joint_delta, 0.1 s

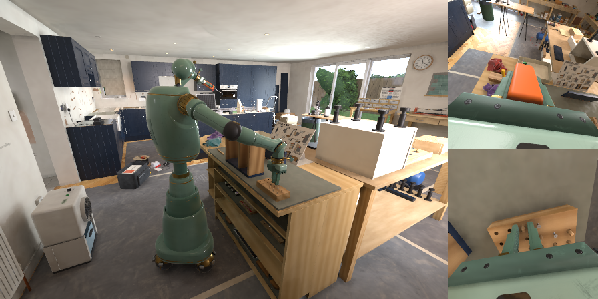R joints 48 66 -65 69 103 -81 25, 422 -540 911, 0 0 -100, -2 -100 0, 19. L joints 25 87 23 110 108 -91 45, 444 494 1436, 88 2 -48, 1 -100 -2, 42. Torso joints 446. Base. Camera -253 -1272 1431, 41 85 -32, 90 -44 -1

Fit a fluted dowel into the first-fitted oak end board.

R501499500498501499499481 L500500501501500500501490 B500500500
